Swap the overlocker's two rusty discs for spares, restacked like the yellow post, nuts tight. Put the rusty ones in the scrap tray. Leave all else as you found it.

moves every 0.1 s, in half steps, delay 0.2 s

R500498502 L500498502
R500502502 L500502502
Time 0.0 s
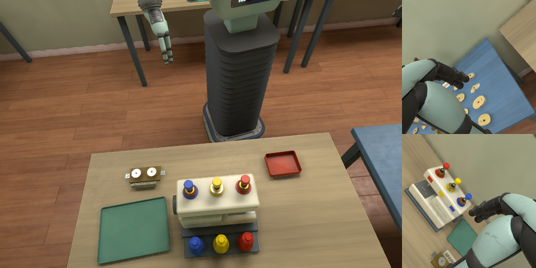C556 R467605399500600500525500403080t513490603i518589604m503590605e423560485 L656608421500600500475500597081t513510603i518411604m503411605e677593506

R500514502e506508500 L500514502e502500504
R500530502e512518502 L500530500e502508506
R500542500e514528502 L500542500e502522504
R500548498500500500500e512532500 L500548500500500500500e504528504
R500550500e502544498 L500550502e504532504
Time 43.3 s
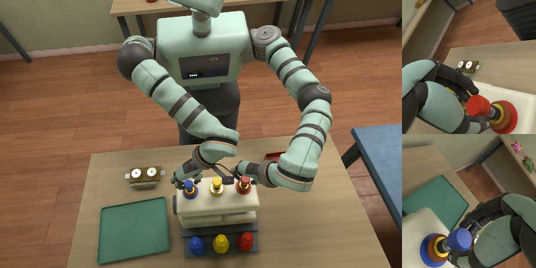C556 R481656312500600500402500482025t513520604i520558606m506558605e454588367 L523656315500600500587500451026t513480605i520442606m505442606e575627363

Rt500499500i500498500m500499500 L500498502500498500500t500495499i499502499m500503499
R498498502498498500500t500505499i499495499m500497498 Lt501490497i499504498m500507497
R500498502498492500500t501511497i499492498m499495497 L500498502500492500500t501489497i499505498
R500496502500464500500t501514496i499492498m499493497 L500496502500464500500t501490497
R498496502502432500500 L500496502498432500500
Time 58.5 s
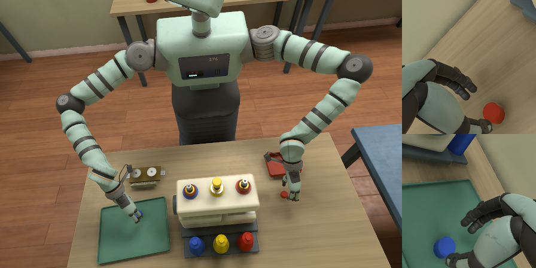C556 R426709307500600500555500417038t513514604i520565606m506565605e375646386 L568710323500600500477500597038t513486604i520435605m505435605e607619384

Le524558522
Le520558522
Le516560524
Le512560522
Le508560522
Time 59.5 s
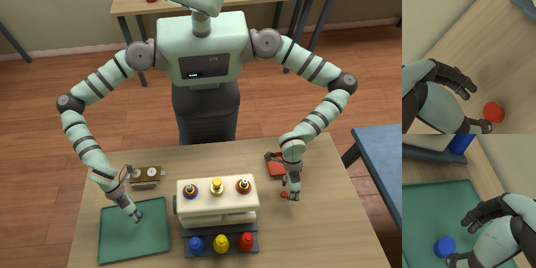C556 R426709307500600500555500416038t513514604i520565606m506565605e375647386 L568710323500600501477499597038t513486604i520435605m505435605e616649397

hold
Lt500501500i500499500m500501499
Lt500507501i498492501m499511494
Lt500515501i496483501m499522481
Lt500521500i495479499m500526466
Lt500518498i495484497m501516467
Li496492497m501507476
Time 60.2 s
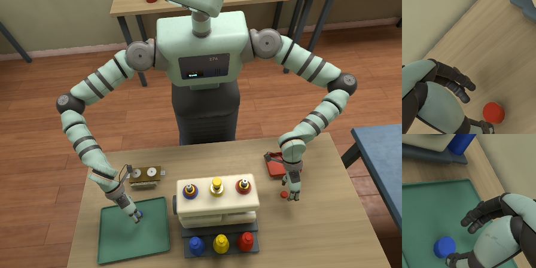C556 R426709307500600500555500416038t513514604i520565606m506565605e375646386 L568710323500600500477500597043t512492605i519427607m504446599e616649397

Lm501502491
Lm500501495
hold
hold
hold
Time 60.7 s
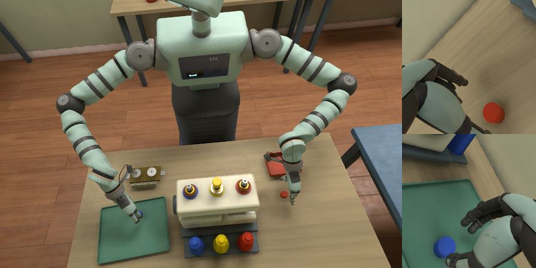C556 R426709307500600500555500416038t513514604i520565606m506565605e375646386 L568710323500600500477500597058t512510603i513414605m505464564e616649397

Rt500499500i500502500m500498499
Rt500493501i498509501m499487493
Rt500484501i496517500m499478480
Rt500479499i495520498m499475466
Rt500482498i495516497m500484465
Rm500493479
Ri497503499m501499491
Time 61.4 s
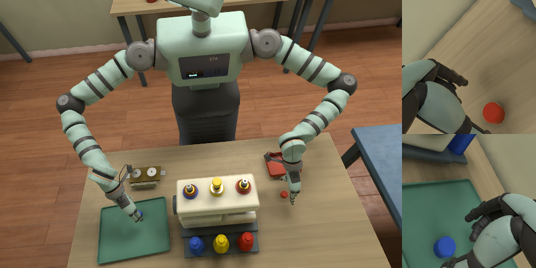C556 R426709307500600500555500416051t513497605i516583605m504540579e375646386 L568710323500600500477500597059t512510603i513414605m505464563e616649397

Rm501500496
Ri499500500
hold
hold
hold
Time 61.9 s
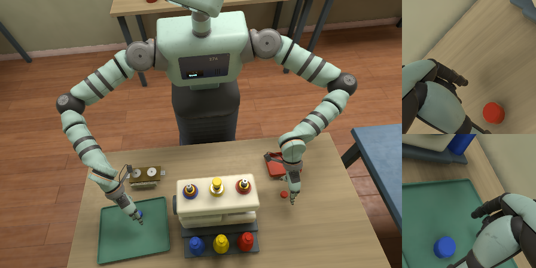C556 R426709307500600500555500416060t512490603i513589604m505537563e375646386 L568710323500600500477500597059t512510603i513414605m505464563e616649397

hold
R500494502t500503501i500498501 L500494502t500498500i500501500
R502480502500500498500t500509500i500490498 L498478502500504502500t501492500i500506499
R504460502t500512496i500484491 L494458502500510504500t501488496i500511491
R512436504502500496500t500514490i500486489 L482432498500516506500t500485489
R524418504504500494500t500512487i500489488 L470412496500522508500t500487488i500509487
R534410504504500492500t501510490i501490494 L460404494502526510500t500489490i501509492
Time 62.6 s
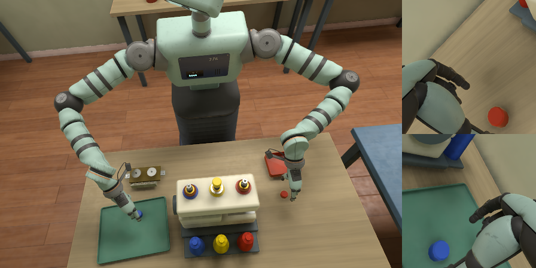C556 R427703307501600501555500416043t512500603i513575600m506537562e374644387 L567704323498600500482499598043t513500602i513425602m505464563e617646397

R546410506506500492500t501511494i501489497 L450406492502526510500t501489495i501510495
R554412504506500492500t501510498i501490500e516464474 L446408490500526510500t501491498i501510499
R560416506504500492500t501506499i501495500 L442412490502526510500t500494499i500505500
R564422508504500494500i500496500 L436412490502526510500t500498500i500505500
R570424508506500494500 L432414490502528510500i500504500
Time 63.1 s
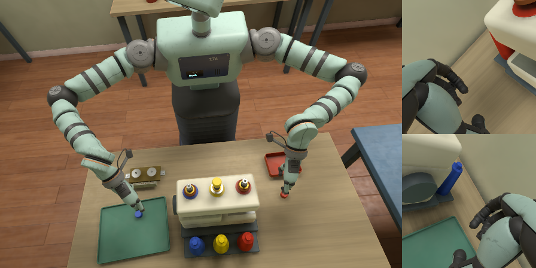C556 R441677309509599505555500416018t514517591i514559592m506537562e376633382 L552677320489599503509498600018t514483591i514439592m505464563e615634392

R574430506506500492500i500498500 L430418490500528510500
R576434506504500492500t500503500 L428424488500526512500t500497500
R580438508504500492500t500504500 L426432488500524510500t500496500
R582444510504500492500t499500500i500499500 L428444488500522510500t500498499i500503499m500500499
R582454510504500492500t500502499i501496499m500500499 L442470490500518508500t500499500i500501500m500499500
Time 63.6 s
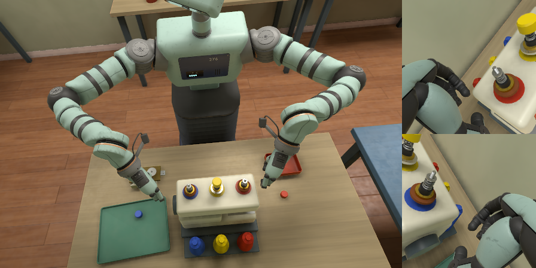C556 R459660310514598510555500416015t514519591i514557592m506537562e383628374 L534657317482598508532498595015t514481591i514443592m505464563e607629383

R580464508504500492500t500500499i500499500m499500500 L460498494500512506500t500499499i500502499
R562486506t500504499i500497499m500500499 L480522500500508504500i500499500m500500501
R540508506502500496500t500501501i499502501m500500501 L494538502t500499500
R520526506t500501501 L500540502
R504536504 L500536502
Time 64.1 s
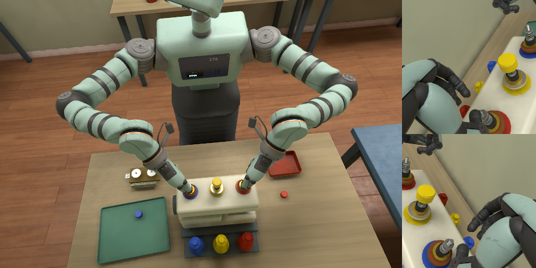C556 R479653312520597514555501416011t514522590i515554591m505537562e395624365 L522656314478597511545500590012t514478590i514444591m505463563e599630375

R498538502i500501500 L498524502
R498532502 L498514502
R500522502 L500506504
R500512502 L502500504500502500500
R500504502
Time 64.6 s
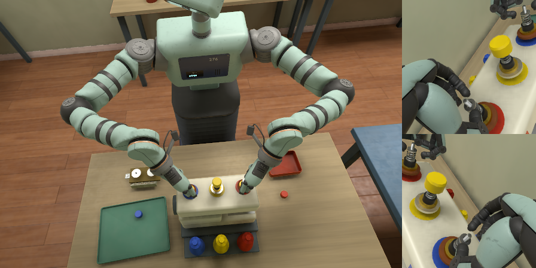C556 R481663312521597514555500416011t514522591i514557592m505537563e396630364 L522664314478597511544500590012t514478591i514444591m505464563e599635376

L500496502
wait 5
R502496504
hold
hold
hold
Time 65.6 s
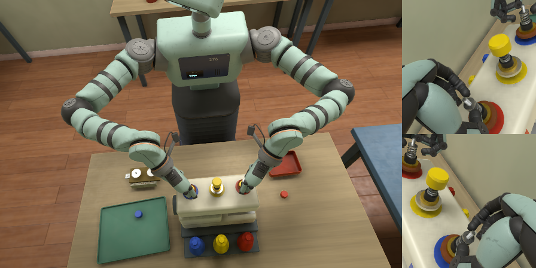C556 R481663312521597514555500416011t514522591i514557592m505537563e396630364 L522664314478597511545500589012t514478591i514444591m505464563e599635376

R498498502t501505500i501495500 Lt501495500i501505500
hold
R498496502i501495500 Li500505500
Ri500495500 Li500505500
Ri500495500 Lt500503500i500505500
Rt500497499i500499499 Li501505500
